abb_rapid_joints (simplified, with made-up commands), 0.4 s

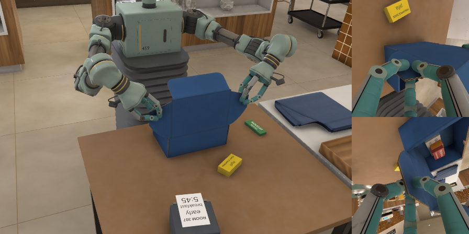R joints 73 23 -21 62 128 -136 -35, 644 -178 197, 14 67 -73, -46 70 55, 3, tips 0 -8 148, 11 6 148, -7 4 148. L joints 79 32 -46 66 -120 110 -57, 640 160 197, 15 -66 -73, 54 -57 62, 6, tips 0 12 146, 10 -5 147, -9 -5 147. Torso joints 265. Base. Camera 1517 -486 815, -76 33 -56, 37 93 4
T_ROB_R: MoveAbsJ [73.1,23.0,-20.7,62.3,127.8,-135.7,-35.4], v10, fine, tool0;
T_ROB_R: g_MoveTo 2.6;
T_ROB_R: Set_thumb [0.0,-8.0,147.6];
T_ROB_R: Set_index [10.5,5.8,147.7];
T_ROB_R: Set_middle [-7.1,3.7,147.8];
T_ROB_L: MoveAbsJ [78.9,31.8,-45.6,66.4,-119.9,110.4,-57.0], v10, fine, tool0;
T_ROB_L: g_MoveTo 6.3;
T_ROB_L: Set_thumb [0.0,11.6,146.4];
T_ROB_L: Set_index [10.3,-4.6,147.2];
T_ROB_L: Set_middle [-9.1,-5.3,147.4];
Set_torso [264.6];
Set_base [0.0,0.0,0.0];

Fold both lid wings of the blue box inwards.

T_ROB_R: MoveAbsJ [66.2,27.6,-21.0,82.0,121.9,-126.4,-13.8], v200, fine, tool0;
T_ROB_R: g_MoveTo 0.0;
T_ROB_R: Set_thumb [0.0,-1.0,142.6];
T_ROB_R: Set_index [0.5,-0.2,140.7];
T_ROB_R: Set_middle [3.9,-2.3,140.8];
T_ROB_L: MoveAbsJ [72.0,35.3,-39.4,85.1,-126.7,106.1,-25.8], v200, fine, tool0;
T_ROB_L: g_MoveTo 0.0;
T_ROB_L: Set_thumb [0.0,6.1,145.1];
T_ROB_L: Set_index [2.1,-1.5,143.7];
T_ROB_L: Set_middle [-1.9,-1.2,143.9];
Set_base [0.0,-0.1,0.0];
